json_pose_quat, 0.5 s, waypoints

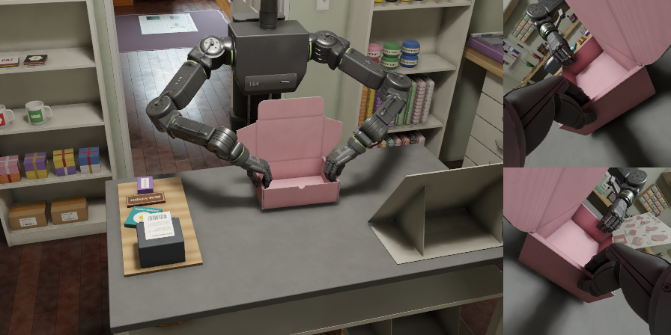R 523 -124 74, 1 11 -99, 7 99 11, 5, tips 13 30 104, 17 47 105, 3 48 105, -10 49 103, -24 51 92. L 524 116 74, 1 -10 -99, -6 99 -10, 5, tips 12 -30 104, 18 -47 105, 3 -48 106, -11 -50 102, -23 -52 92. Base. Camera 1866 -436 975, -83 18 -52, 20 98 1
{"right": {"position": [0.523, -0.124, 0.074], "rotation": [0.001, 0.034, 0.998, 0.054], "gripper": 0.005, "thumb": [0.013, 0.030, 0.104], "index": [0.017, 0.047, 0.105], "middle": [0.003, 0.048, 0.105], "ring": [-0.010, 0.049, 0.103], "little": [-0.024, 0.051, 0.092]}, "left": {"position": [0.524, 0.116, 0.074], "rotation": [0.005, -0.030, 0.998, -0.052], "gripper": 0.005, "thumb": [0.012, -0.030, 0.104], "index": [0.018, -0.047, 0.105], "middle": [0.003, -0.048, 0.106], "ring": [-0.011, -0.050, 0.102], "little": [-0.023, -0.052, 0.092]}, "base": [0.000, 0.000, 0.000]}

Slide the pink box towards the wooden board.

{"right": {"rotation": [0.001, 0.037, 0.998, 0.054], "gripper": 0.000, "thumb": [0.014, 0.044, 0.099], "index": [0.018, 0.040, 0.103], "middle": [0.003, 0.044, 0.103], "ring": [-0.010, 0.046, 0.102], "little": [-0.024, 0.048, 0.091]}, "left": {"position": [0.524, 0.117, 0.074], "rotation": [0.005, -0.032, 0.998, -0.053], "gripper": 0.000, "thumb": [0.013, -0.044, 0.099], "index": [0.017, -0.042, 0.103], "middle": [0.004, -0.040, 0.102], "ring": [-0.010, -0.048, 0.102], "little": [-0.023, -0.050, 0.091]}, "base": [0.004, -0.023, 0.011]}
